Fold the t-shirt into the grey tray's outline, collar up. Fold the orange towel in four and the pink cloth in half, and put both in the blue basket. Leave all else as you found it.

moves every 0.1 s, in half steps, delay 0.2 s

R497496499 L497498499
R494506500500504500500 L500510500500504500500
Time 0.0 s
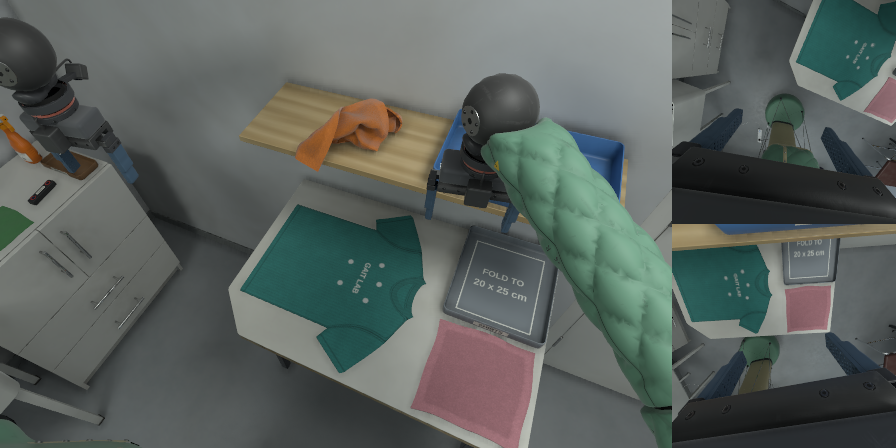C553 R543642352500600500596500473110e577618234 L390626373500600500596500473110e266592366

R490524501500512500492e507520517 L504530505500512500492
R489546504500520500500e510530518 L509554514500520500500
R485566507500526500495e507522515 L516574522500526500495
R482574508500532500500e504514513 L518586524500532500500
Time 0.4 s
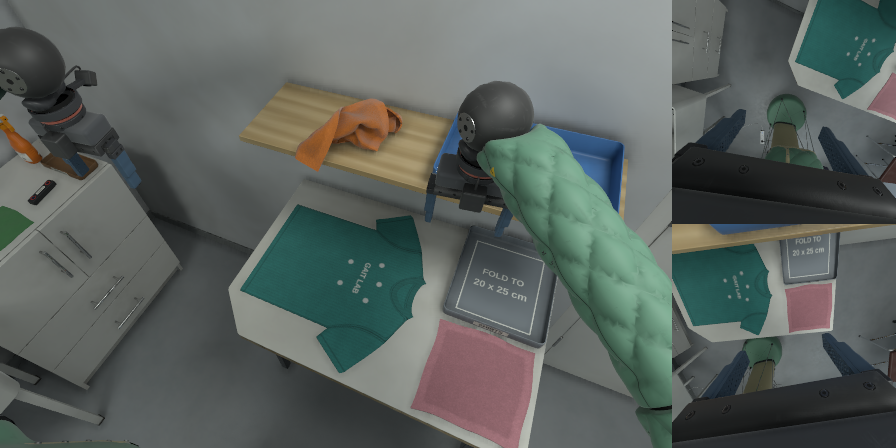C553 R542647352500600500594500466102e578620234 L391631374500600500594500467102e266594367

R481578506500534500495e504514513 L518590524499534498495
R481574506502532499500e506522517 L516586522501532497500
R481574506502532499495e507530523 L517586522502532499495
R481576506500532500500 L519588521500534500500
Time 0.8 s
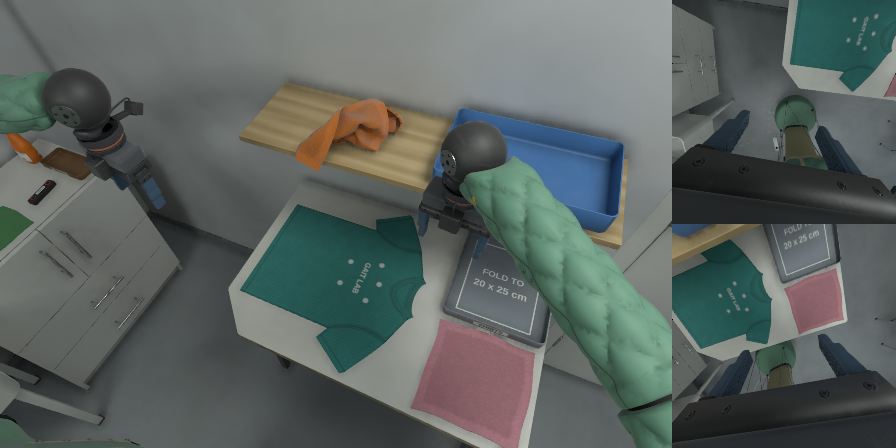C553 R539664354500600500584500445092e580625235 L396650380500600499584500445092e269603375

R482576508500532500495 L518588524500532500495e527548538
R482576508500532500500e504520526 L516588524502532499500e526548534
R481574506500532500495e507534527 L516586524502532499495e528552535
R481576506500532500500e507532527 L518588524499532498500e532552534
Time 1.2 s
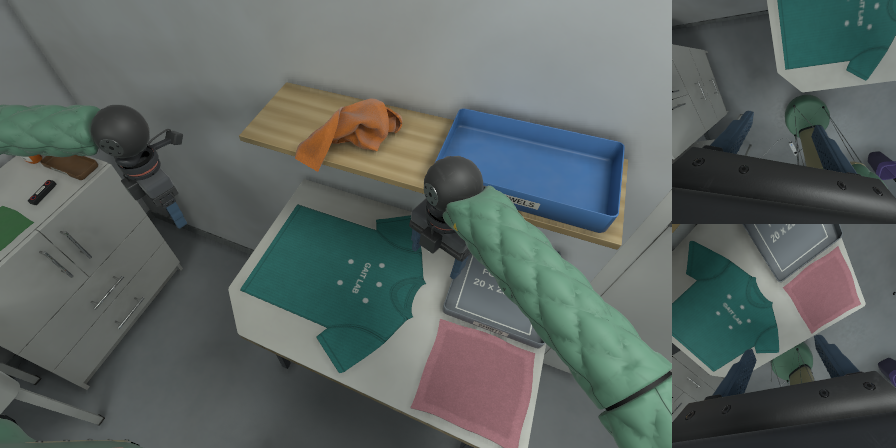C553 R536682356500600500567500426082e581631238 L400670386499600500567500426082e274613382

R482576508502532499495e503518528 L520586523499532498495e527550531
R482576508502534499500e502510531 L519588521500532500500e531552532
R481576506500534500494e500508534 L517590522502532499494e533554529
R481576506500532500500e501518535 L518588524502534499500e532554528
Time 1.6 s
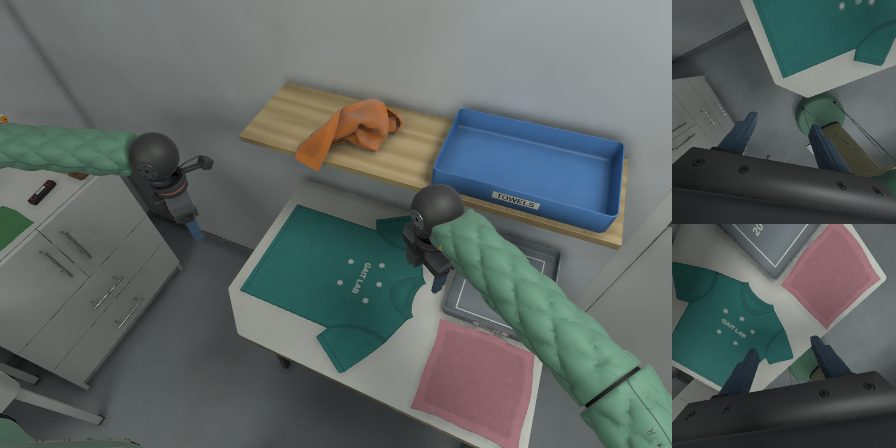C553 R532699358500600500547500411072e582637242 L405690391500600500547500412072e278623389

R482576508502532499495e502530537 L518588524500534500495e534554527
R482574508502532499500 L518586524500532500500e533552525
R481576506500532500495 L518586524501532497495e535552522
R482576508500532500500 L518588524501532497500e536556522
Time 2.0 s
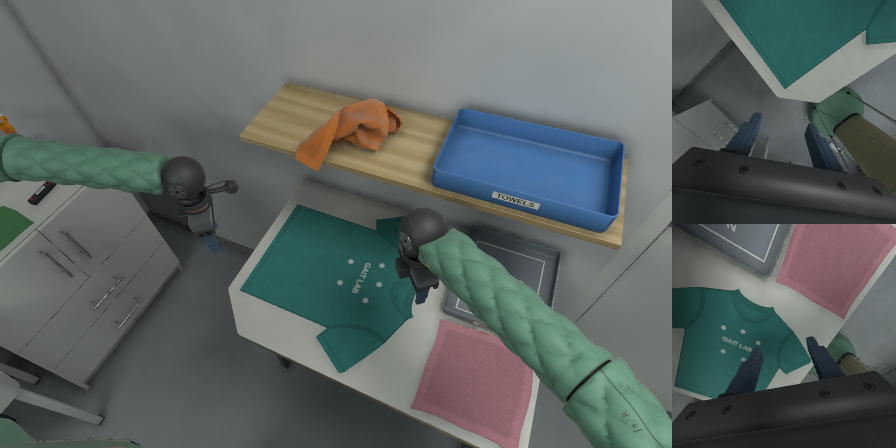C553 R529717361500600500523500403061e583642247 L410711397499600499523500403061e284634394

R483576507500532500495 L518586524500532500495e538552521
R482576508502532499500 L518588524500532500500e542552520
R483576507502532499495e497536543 L520590523502532499495e538554519
R482576508500532500500e497546543 L518588524501532497500e537556517
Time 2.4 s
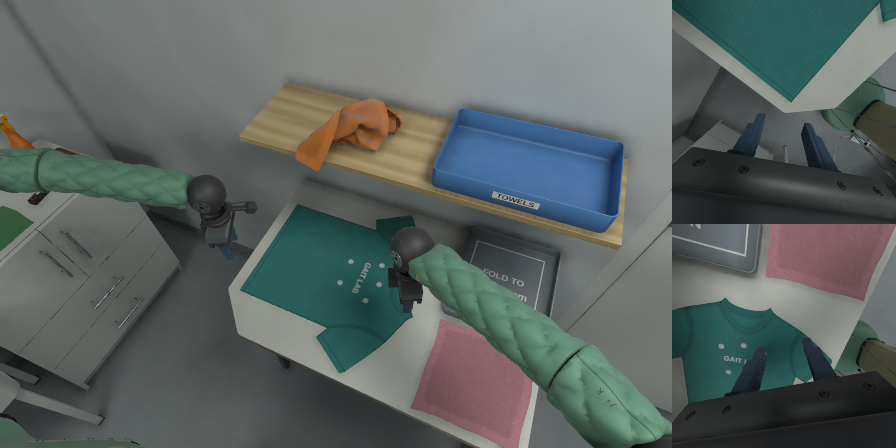C553 R525733362500600499501499400051e583645254 L414728402500600500501500400051e291645398

R481576506500534500496e494538546 L520586523499532498496e539554517
R483570507502532499500e492526547 L517582522500532500500e538552515
R485566507502528499500e492520547 L515576520502530499500e540548512
R487552504502522499500e492518540 L511560515502522499500
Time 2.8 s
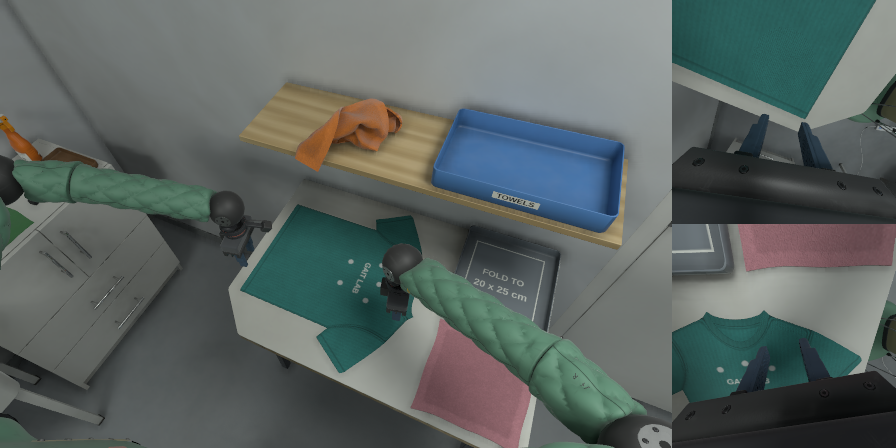C553 R522753365500600499473499404042e582652262 L419751408500600499473499404042e298655401

R488536502500516500500e494512533 L508542512502516499500
R492520501500510500500 L506526504502510499500
R496504501502504499497 L501504502502504499497
R499500496500500500497 L497500497500500500497
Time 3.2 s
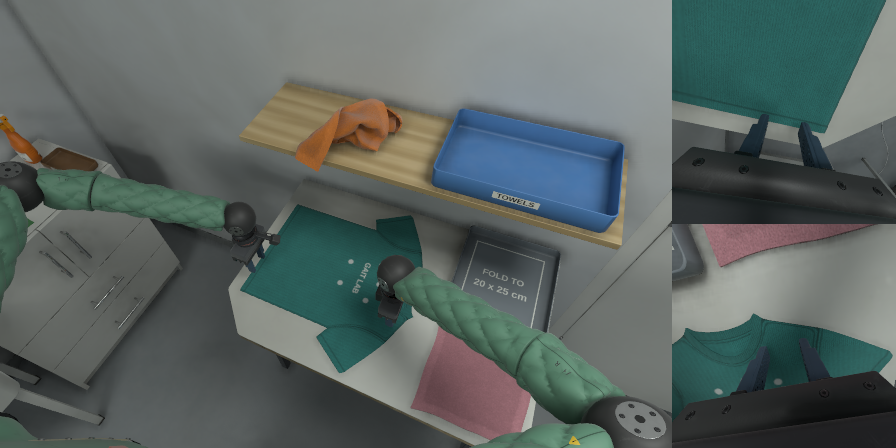C553 R519764366500600499458500409042e581656268 L422764412500600500458500409042e304663403

R499496496500500500497 L497496499499498498497
R497496499
L497498499500500500500
hold
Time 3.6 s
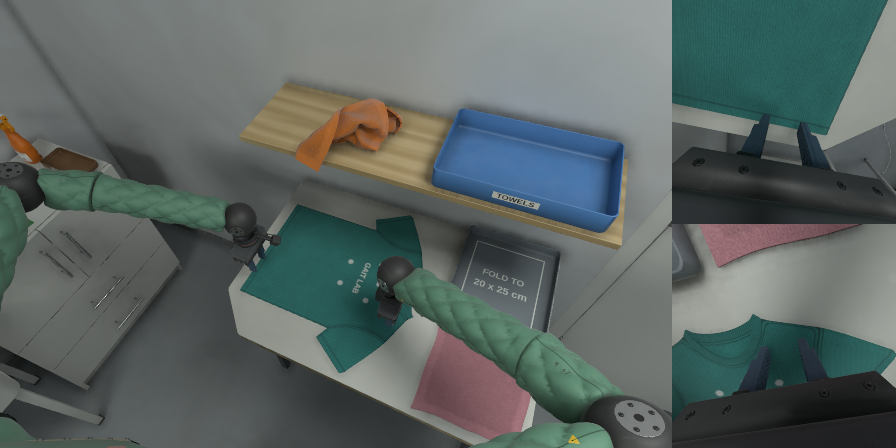C553 R519764366500600500457500410039e581656269 L422764412500600500458500409039e304663403

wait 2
L497496499
hold
R497492497 L496494499
L495494497
hold
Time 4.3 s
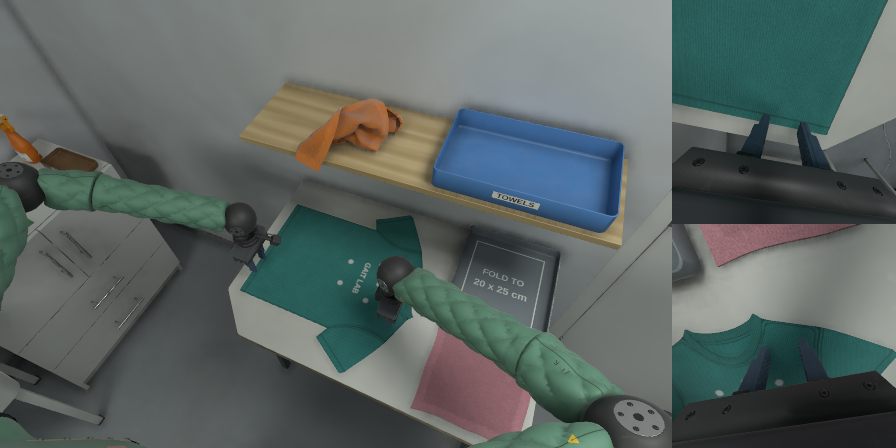C553 R519764366500600500457500410039e581656269 L422764412500600500457500410039e304663403

hold
hold
R499512498 L498512501
R501526497 L498526501
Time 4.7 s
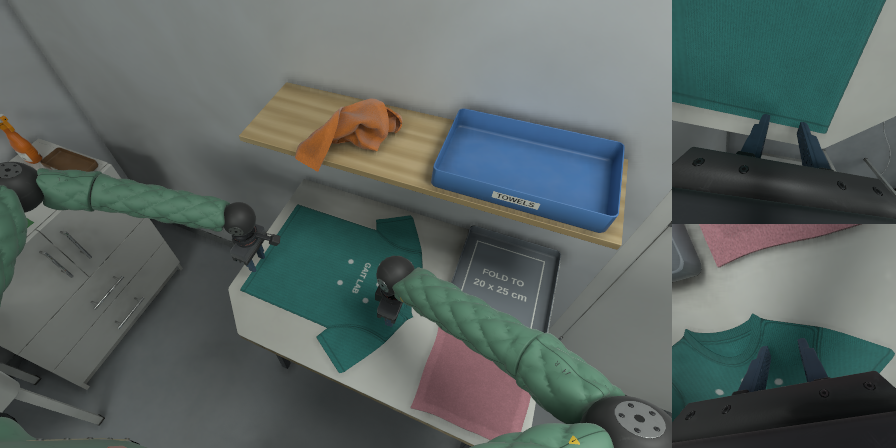C553 R519764366500600500457500410039e581656268 L422764411500600500457500409039e304663403

R501532497 L496534501
R502528499 L496530501
R501522497 L498524501
R499516498 L497516499
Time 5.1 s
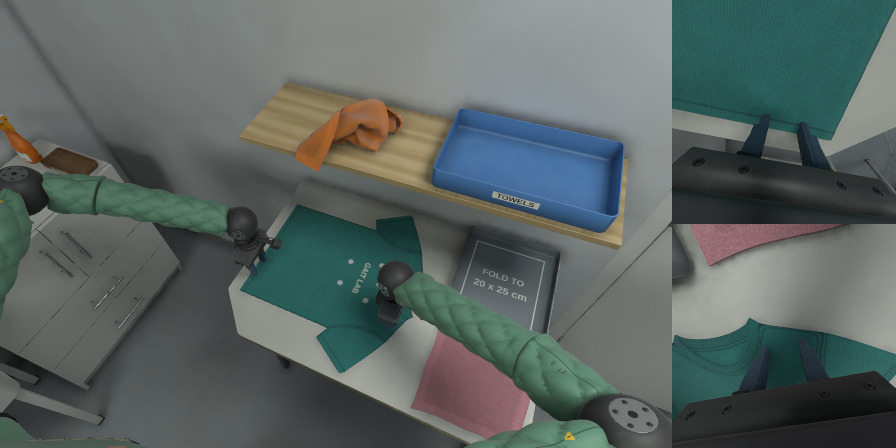C553 R520770366500600500457500410039e581658270 L422770412500600500457500410039e304666403

R499510498 L497510499
R499504498 L497506499
R499502498 L497504499
R499504498 L497504499
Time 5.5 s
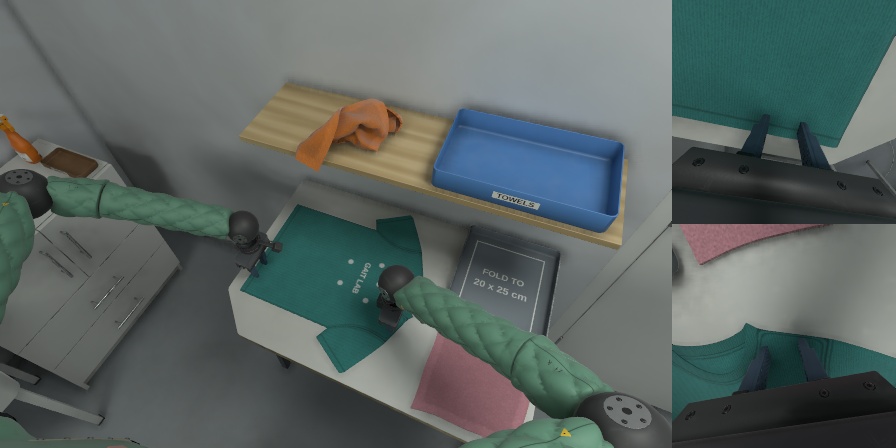C553 R520774366500600500457500410039e581660271 L422774412500600500457500409039e305669403

hold
hold
R497502499500500500496 L497504499500500500496
hold
hold
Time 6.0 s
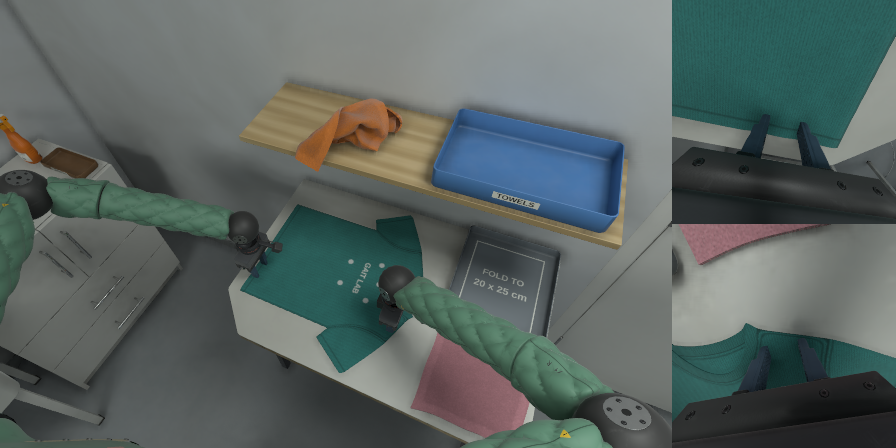C553 R520774366500600500457500410039e581660271 L422774412500600500457500410039e305670403

hold
hold
hold
R499502496500500500495 L497502499500500500495
hold
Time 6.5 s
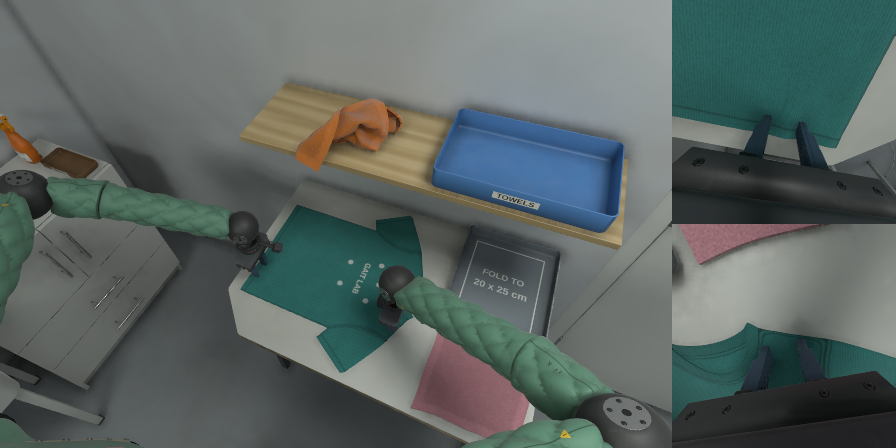C553 R520774366500600500457500410035e581660271 L422774412500600500457500410036e305670403

R499502496499500498497 L497504499500500500497
hold
R497502499498500501497 L497502499500500500497
hold
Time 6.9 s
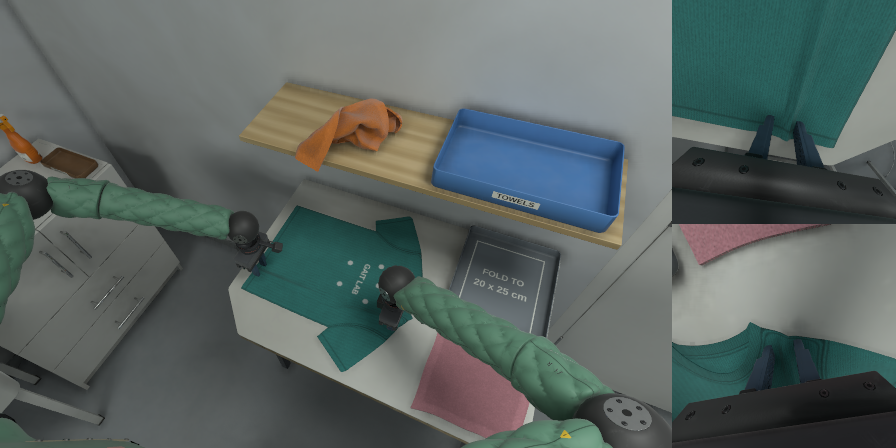C553 R520774366500600501457501410028e581660271 L422774412500600500457500410028e305670403

L497502499500500500497
hold
R497502497500500500495 L497502499500500500497
hold
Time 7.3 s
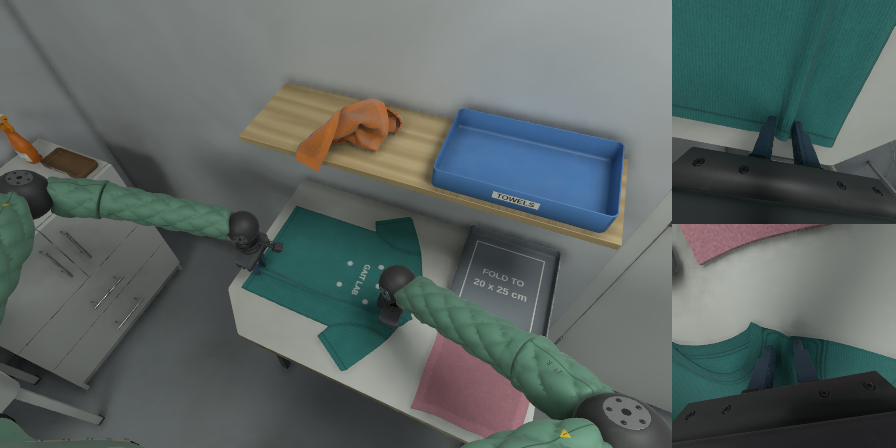C553 R520774366500600500457500410025e581660271 L422774412500600500457500410023e305670403

hold
hold
R497502497500500500495 L497502497500500500495
hold
R499502496500500500497
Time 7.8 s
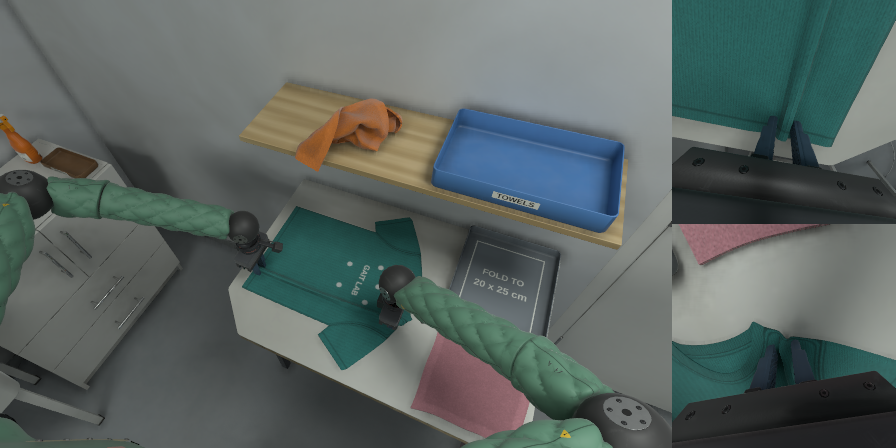C553 R520774366500600500457500410015e581660271 L422774412500600500457500410016e305670403

hold
hold
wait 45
R497502497499500498497 L497502499500500500495
hold
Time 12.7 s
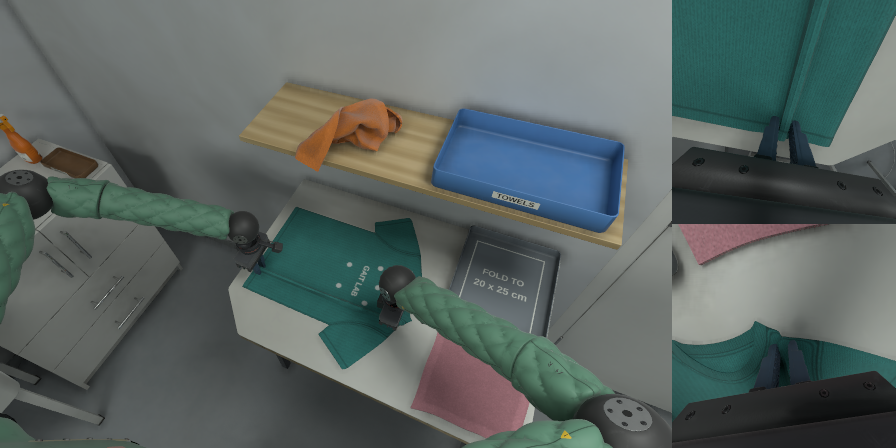C553 R520774366500600501457500410013e581660270 L422774412500600500457500410016e305670403

hold
L497502499500500500497
R499502498500500500497 L497502499500500500497
R499502498500500500497e495498518 L497502499500500500497e509512501
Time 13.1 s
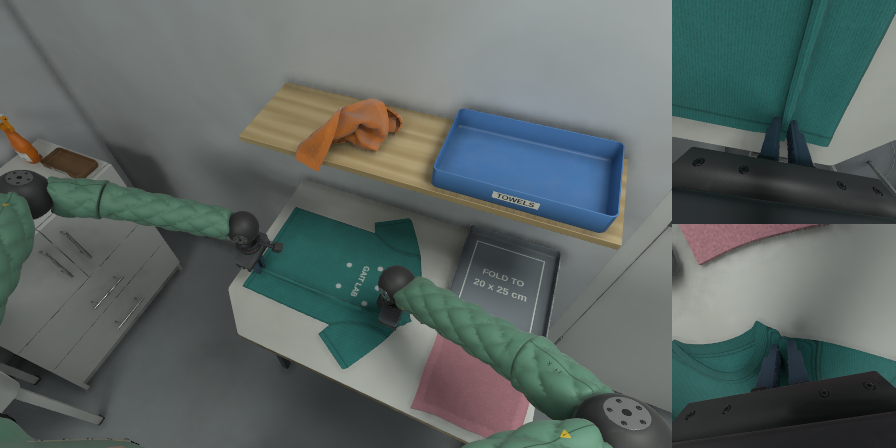C553 R520774366500600500457501410011e581660271 L422774412500600500457500410008e305670403

R499502496498500501497 Le511502503
L497502499500500500504
hold
R497502499499500498504
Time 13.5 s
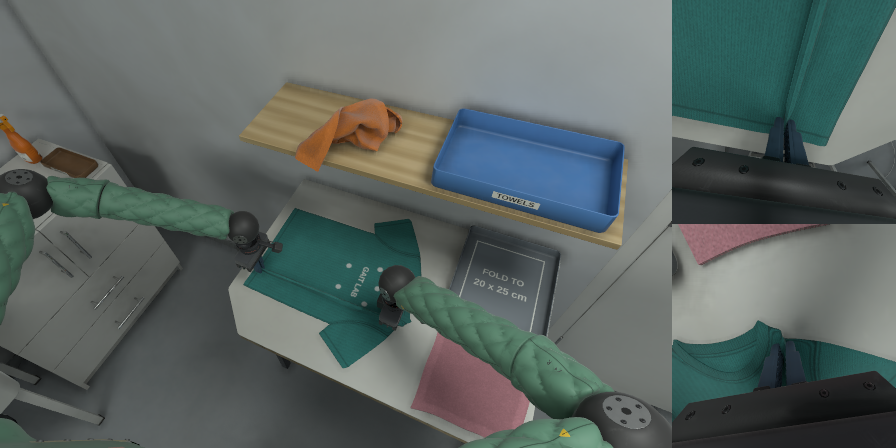C553 R520774366500600500457500410004e580659271 L422774412500600500457500410004e305669403

L497502497500500500497
hold
R497496499 L497498499
L497498499500500500509
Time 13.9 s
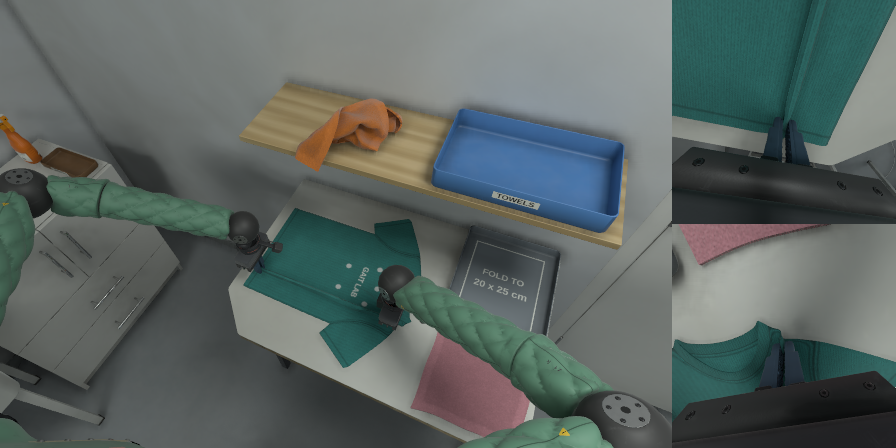C553 R520774366500600500457500410005e580660271 L422774412500600500457500410006e306669403

hold
hold
hold
hold
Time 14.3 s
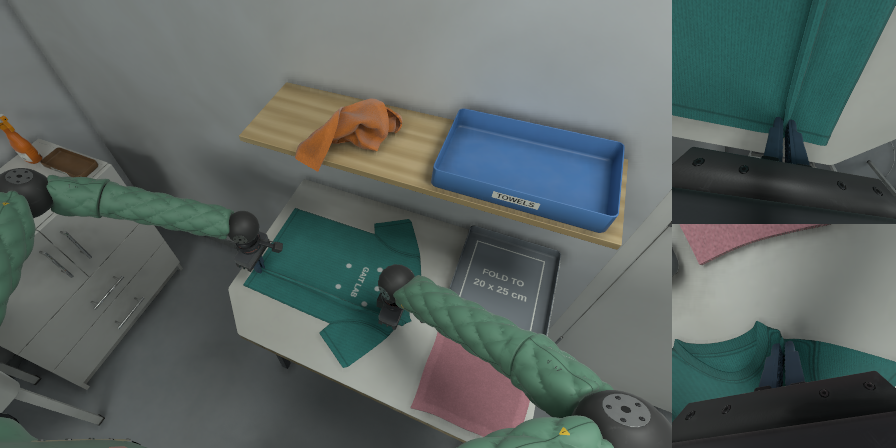C553 R520774366500600500457500410005e580659271 L422774412500600500457500410005e305669403

R497498499500500500495 L497498499500500500495
hold
hold
hold
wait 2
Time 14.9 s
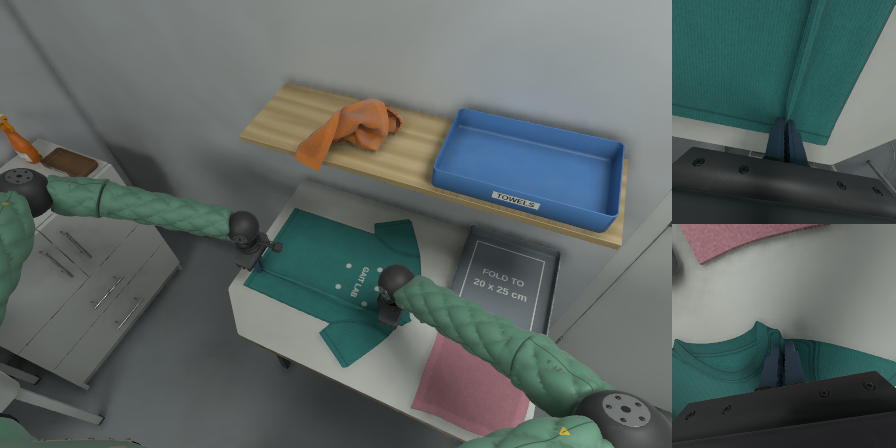C553 R520774366500600500457500410005e580659271 L422774412500600500457500410004e305669403

hold
R499488498 L497490499
R499476496 L497476497
R496458495 L496458495
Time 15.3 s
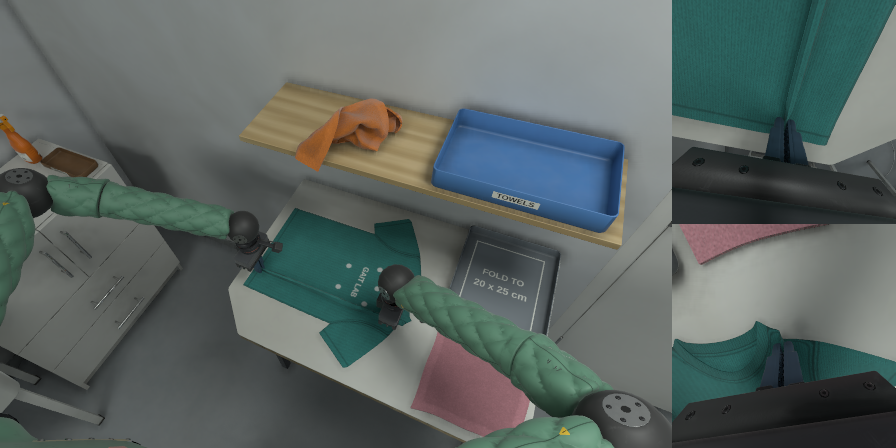C553 R520774366500600500457500410003e580659271 L422774412500600500457500410004e305669403

R496444493 L496444493
R495436491 L493436492e494470500
R494436489 L492436488
R494438487500500500500 L492438488
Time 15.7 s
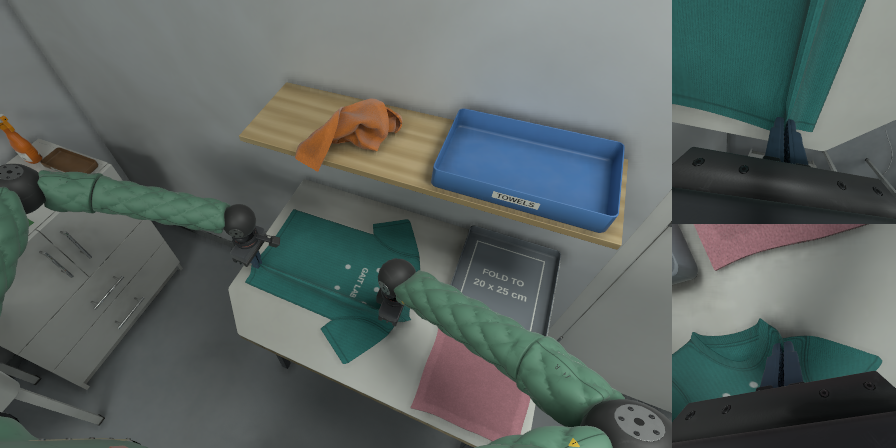C553 R520766365500600500457500410003e581657268 L421766412500600501457500410004e303665403

R491438486e501484489 L491440486
R491438484e501480489 L491438486e493472498
R490438482e500484487 L490440482e491472499
R489438480500500500500e501486485 L489440478e489474497
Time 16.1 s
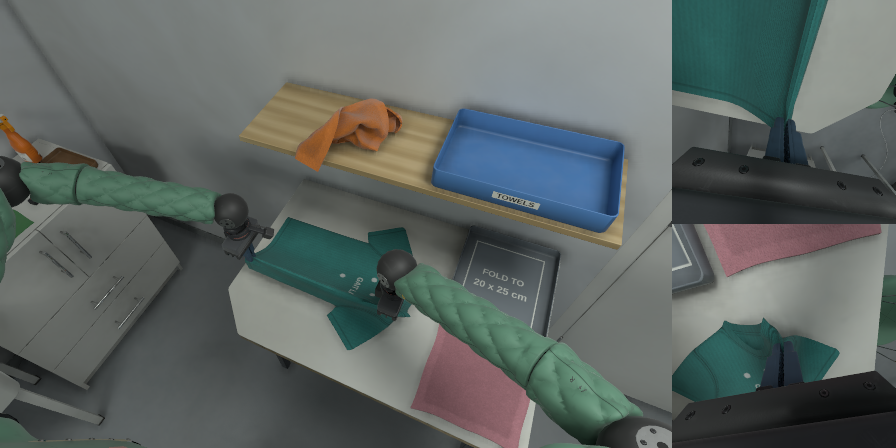C553 R519751362500600500457500410003e582654262 L420751409500600501457501410004e300657402

R488442476e501488485 L486442475e492478496
R488444475e500488487 L486442475e488476495
R485442473e501490485 L486444475e490478495
R485442473e500490485 L485442473e488474495
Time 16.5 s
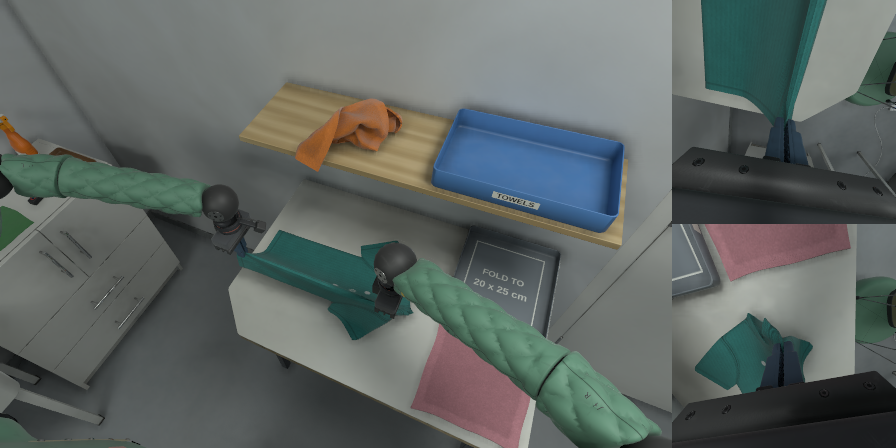C553 R517739358500600500457500410003e583650255 L418739405500600501457501410004e296650401

R485444473e500490487 L486444471e490478495
R484444471e500492485 L484444471e490478495
R484444469e500492487 L484446471e487476494
R484444471e500488487 L484446471
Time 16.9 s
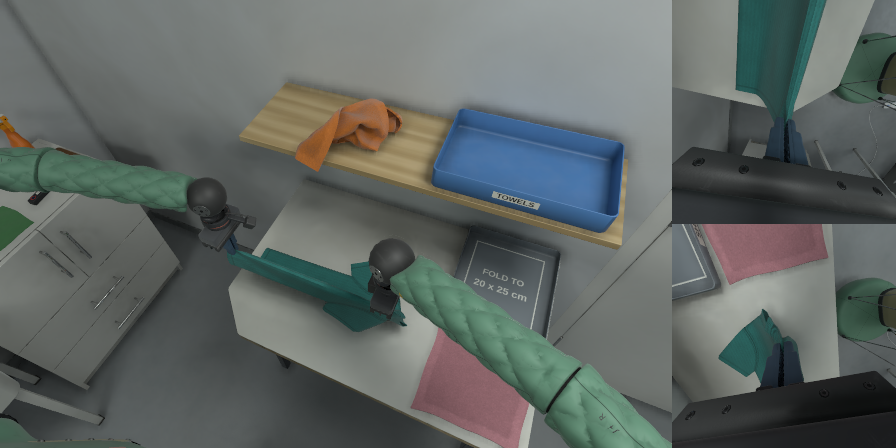C553 R514726352500600501457501410003e583648249 L415726398500600501457500410004e292644399

R486446471 L484446471
R484446469 L484446471
R484444469 L484444469
R484446469 L484446469e491476492
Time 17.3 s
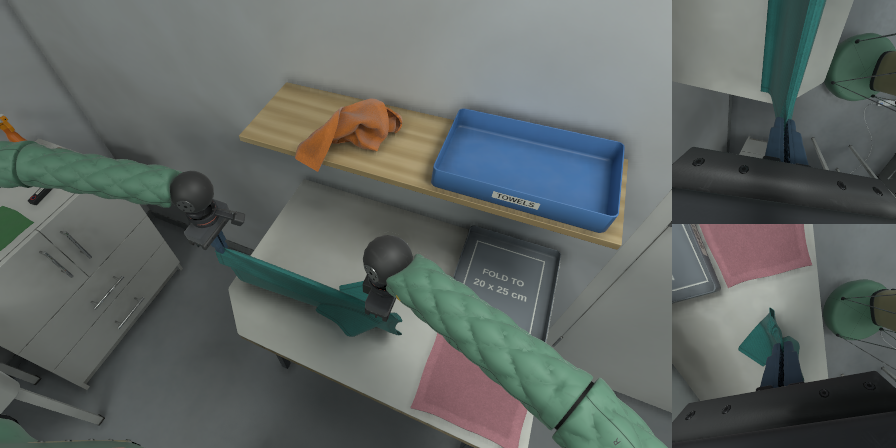C553 R511716346500600500457500410003e584647243 L412716393500600501457500410004e288638396

R483446468 L484446469e493474492
R484446469 L483448468e491480492
R483446468 L483448466e489480491
R483446466 L481448466e488478489
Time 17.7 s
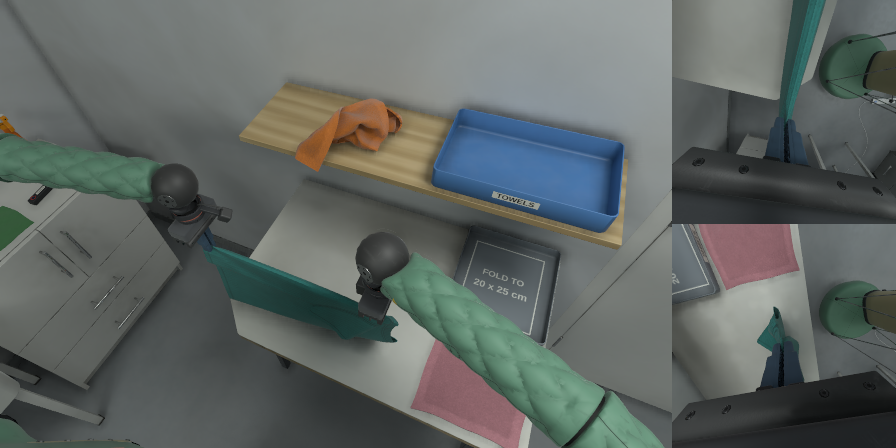C553 R508704340500600501457501410003e584645238 L409704387500600501457500410004e284631393

R482448464 L481448466e488478489
R480450464 L483448466e491480490
R481448466 L482450464e491480490
R483452468 L483454466e491484492
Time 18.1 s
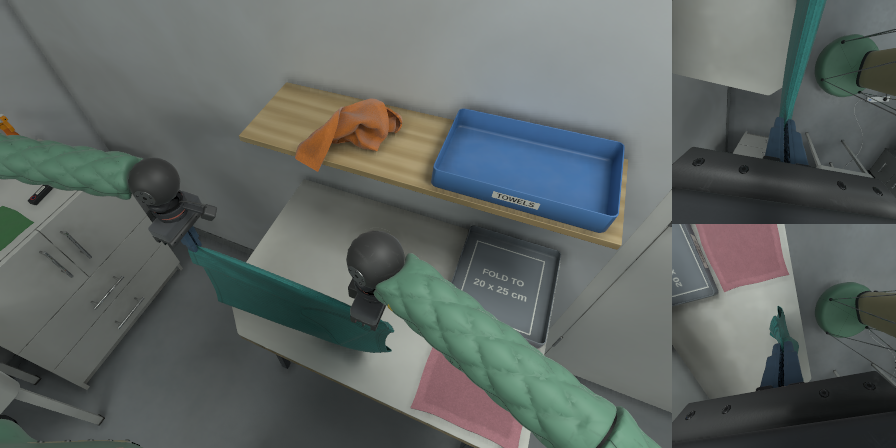C553 R504692331500600500457500410003e583645234 L405691378500600501457501410004e280626390

R484456469 L484458469e491484492
R485466473 L486466475e491484492
R489474480 L488474481
R494484487 L492484488
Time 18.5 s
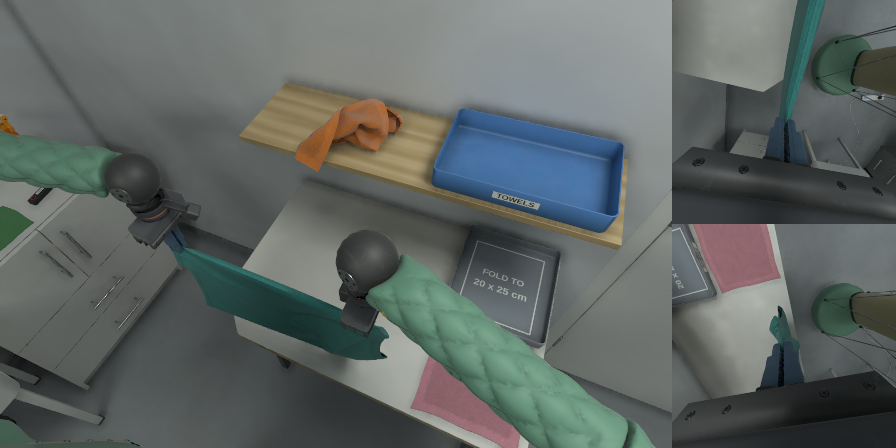C553 R501682325500600500457500410003e583643231 L402682371500600500457500410004e278621387

hold
L497498499
hold
hold
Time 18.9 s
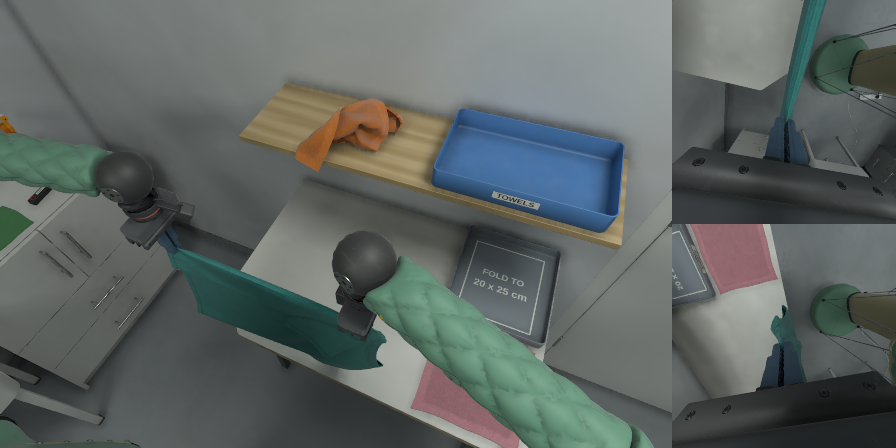C553 R500680323500600500457500410003e583643230 L401680369500600500457500410004e277619386

hold
hold
L497498497
hold
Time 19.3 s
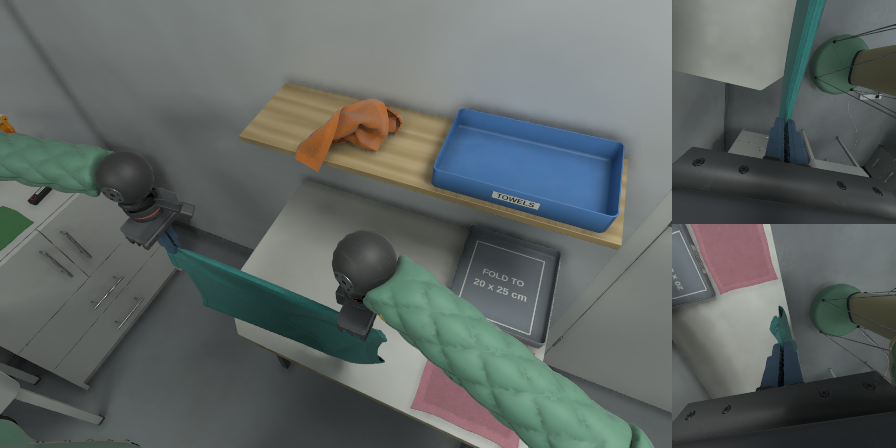C553 R500680323500600500457500410003e583643230 L401680370500600500457500410004e276619386

hold
hold
hold
hold
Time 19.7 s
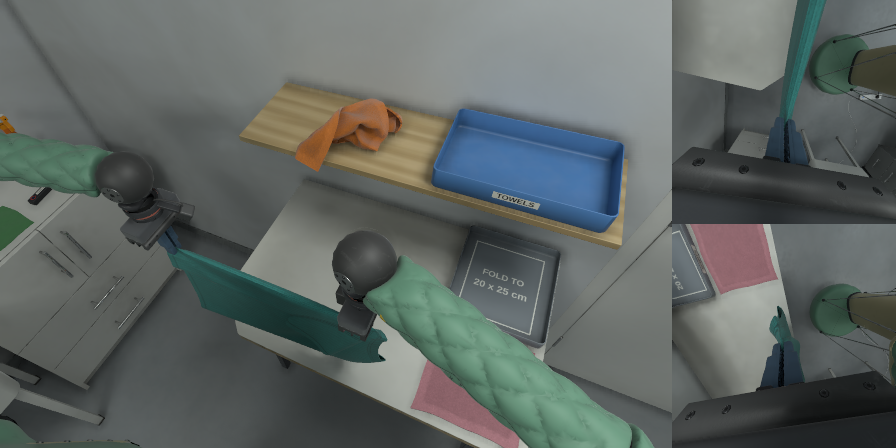C553 R500680323500600500457500410003e583643230 L401680369500600500457500410004e276619386

hold
hold
hold
hold
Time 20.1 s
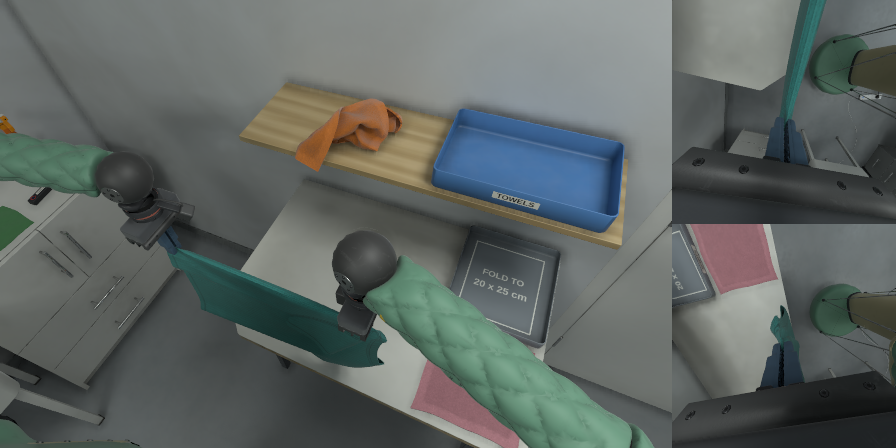C553 R500680323500600500457500410003e583643230 L401680369500600500457500410004e276619386

hold
hold
hold
hold
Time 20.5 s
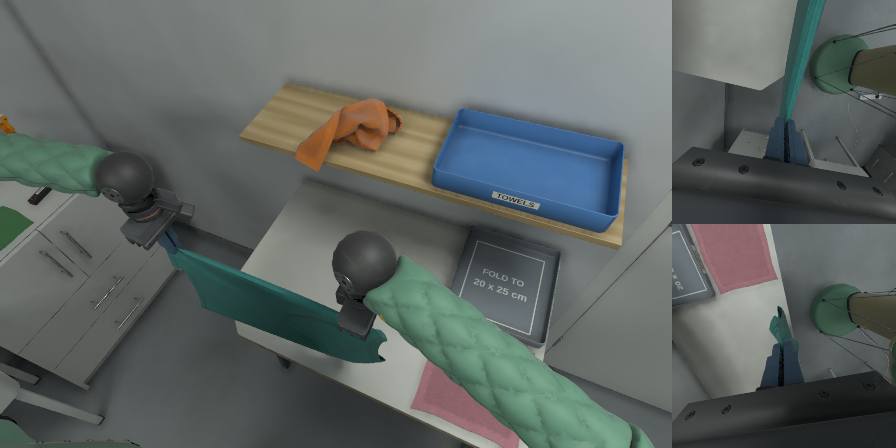C553 R500680323500600500457500410003e583643230 L401680369500600500457500410004e276619386

hold
hold
hold
hold
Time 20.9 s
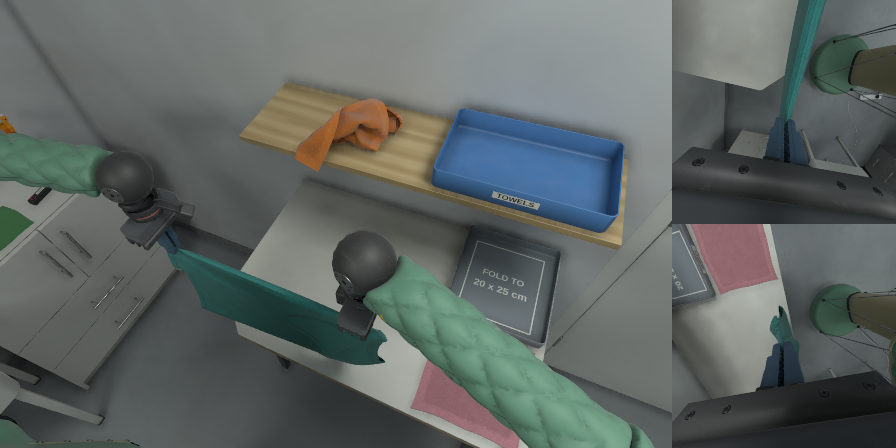C553 R500680323500600500457500410003e583643230 L401680369500600500457500410004e276619386

R495494497 L495496497
R494484494496500501500 L494484494496500501500
R492472488493500504500 L491472486492500502500
R489468478487500506500 L489468478487500506500
R484472469482500508500 L484474471482500508500
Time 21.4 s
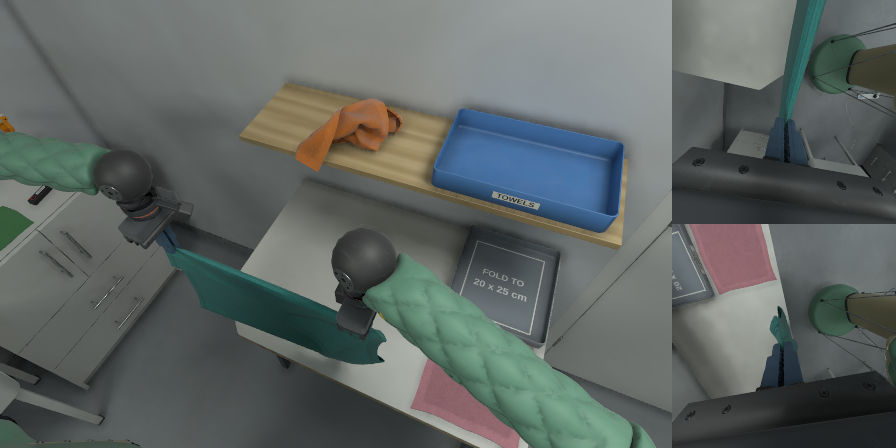C553 R500678322499600498457498410003e583642230 L401678369499600498457498410004e276618386

R483490468480500509500 L483492468480500509500
R484512469480500509500 L481512468480500511500
R486534477483500507500 L486534477483500507500e513522513
R493548490491500505500 L494550489490500503500e509526514
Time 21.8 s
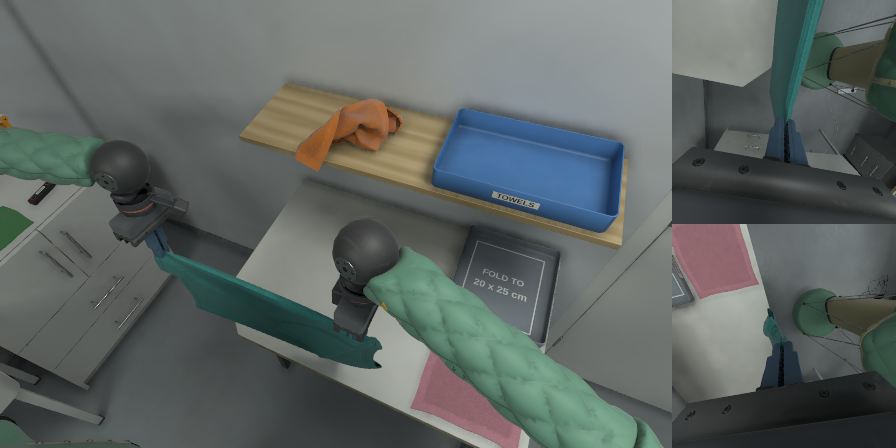C553 R497675316493599485458484411003e583641231 L398675362493599485458484411004e276618386

R504550511500500500500 L504552511500500500500e511528515
R514546531507500496500 L512546532508500498500e516526516
R517542541511500494500 L515542541511500494500e515524514
R517540541511500494500 L517542541511500494500e513524515
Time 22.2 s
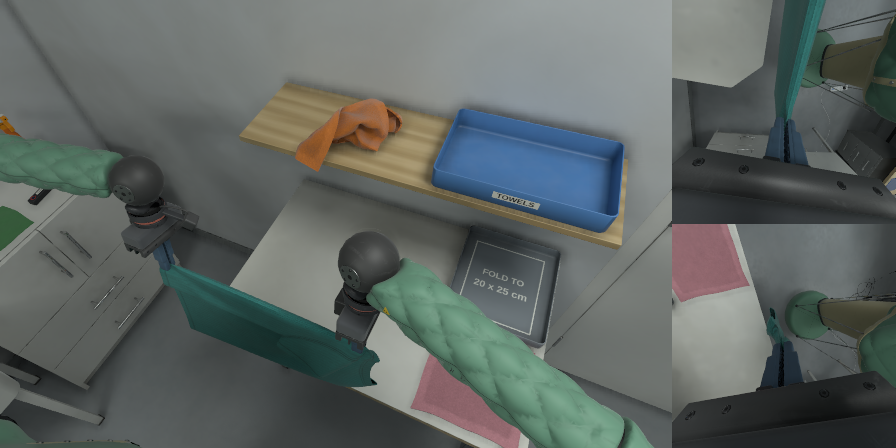C553 R497684315490598480458478412003e583644231 L398684362491598480458478412004e278623388

R517538541511500494500 L518540543511500494500e519524515
R518538543511500494500 L519538544511500494500e517520513
R519536544511500494500 L519538544511500494500
R519534546511500496500e499496523 L519536544511500494500
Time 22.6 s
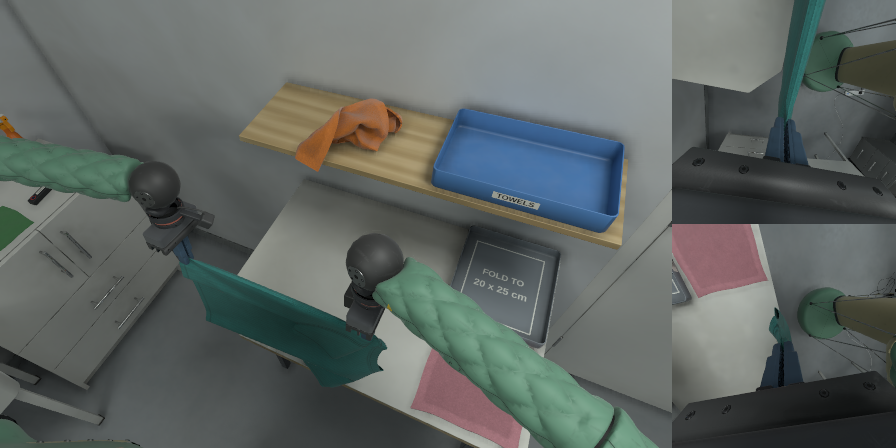C553 R502695326495599488458487410003e584645234 L403695373495599488458487410004e280627391

R522534548511500496500 L519534546511500496500
R521532546511500494500 L519534546511500496500
R521534546509500495500 L522534548509500495500
R519534546509500495500 L521534546509500495500e521522514
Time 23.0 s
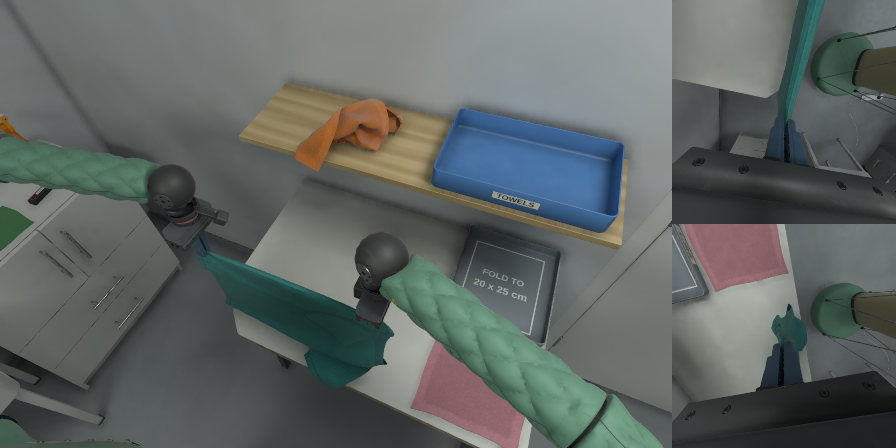C553 R507704337498600496457495410003e584645238 L408704383498600496457495410004e283631393

R519534544509500495500 L519536544509500495500e521518512
R519534544509500495500 L519536544509500495500e525522513
R520534544508500498500 L519534544507500496500e525524513
R519536544508500498500 L519536544508500498500
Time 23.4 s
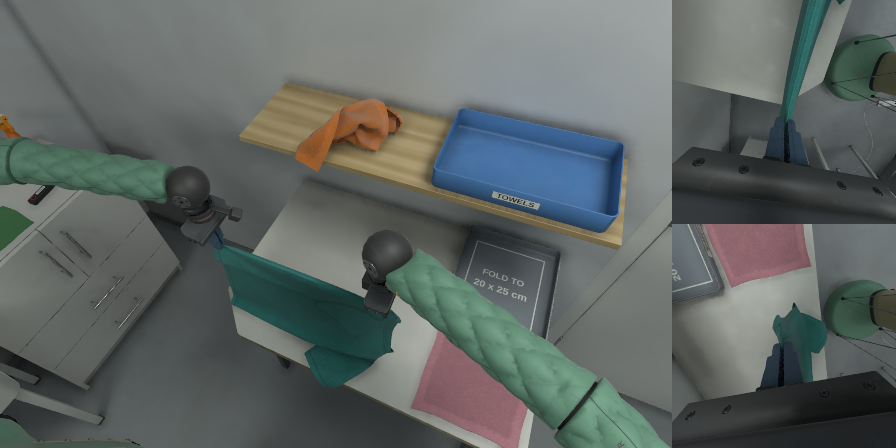C553 R512712348501600502457502410003e584646243 L413712394501600502457502410004e287635395

R519538544507500496500 L519538546508500498500
R519536544507500496500e496498541 L520538544507500496500
R520536544507500496500e495496542 L519538544507500496500
R520536544508500498500 L519536544507500496500
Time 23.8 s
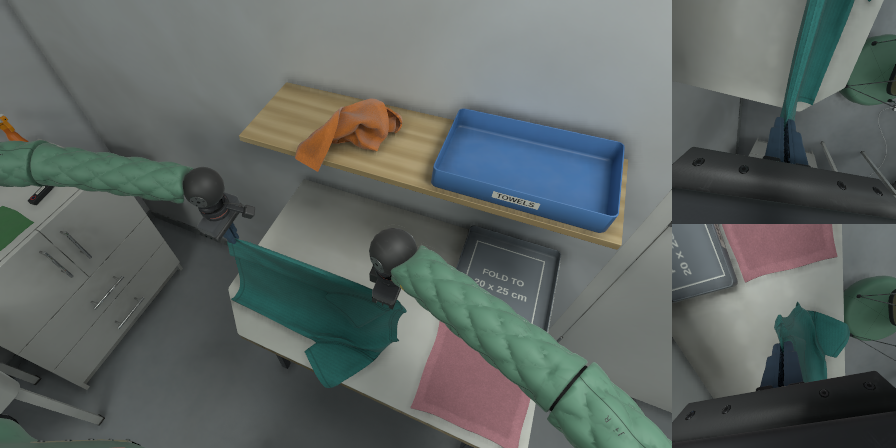C553 R517721358503600506458507410003e583647249 L418721404503600507457507410004e291640398

R518534543508500498500 L518536543505500496500
R518536543 L517536541506500498500e531526513
R518538543505500496500 L519538544508498498500e533522512
R518538543505500496500 L519538544e535524512
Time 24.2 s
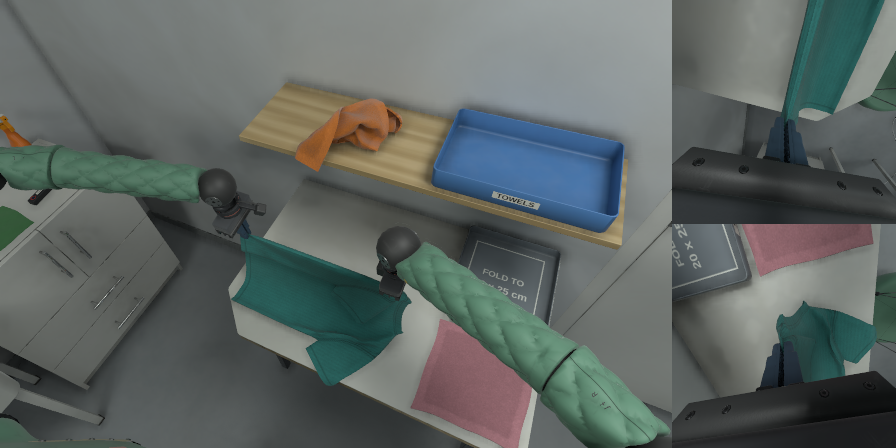C553 R521730368505599511458512410003e583647255 L422730414505599510457512410003e296645400

R518536543506500498500 L517538541504500499500
R520536542506500498500 L518536543506500498500
R518536543 L518538543
R517536541 L517538541503500497500
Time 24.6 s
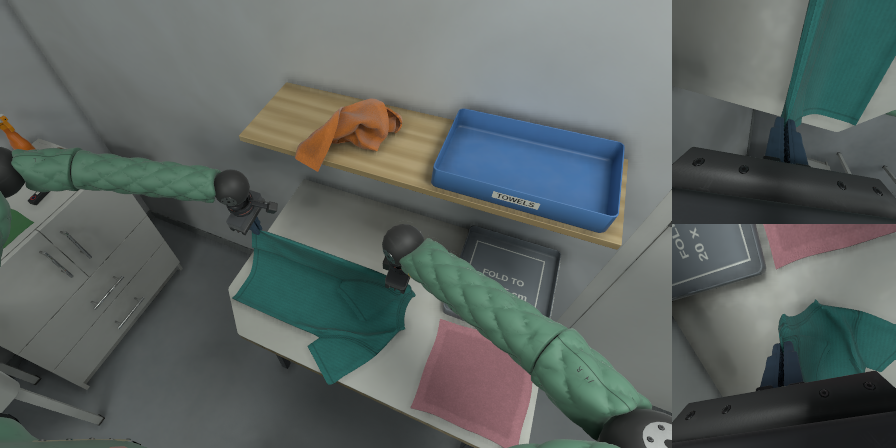C553 R526739378506599514458515411003e582649263 L427739424506599514458515411003e301650402

R517536541e488506554 L517538541
R517538541 L517538541
R517536541 L519538540500500500500
R519538540498500501500 L517540539496500501500
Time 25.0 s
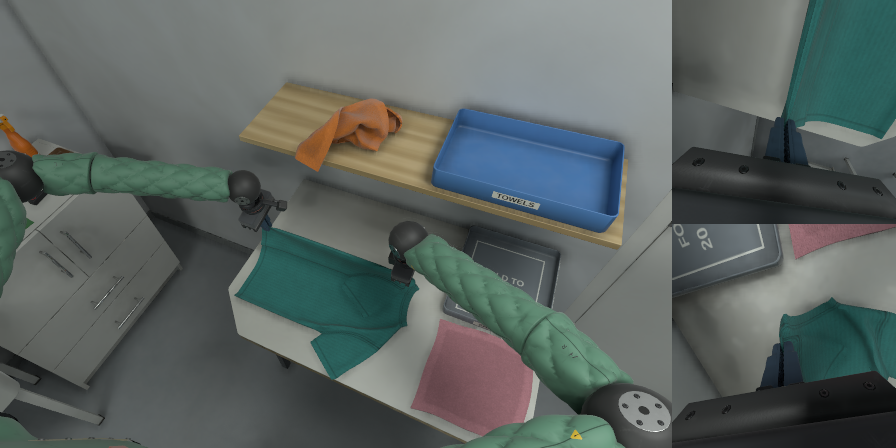C553 R531748388507599515458516411003e580651271 L432748434507599515458517411003e307656404

R519536540494500502500 L517536539494500502500
R516538537492500502500 L517538539493500504500e557536507
R514540537491500505500e477518566 L516540537491500505500e561536508
R515540535491500505500 L516540537491500505500e558542502
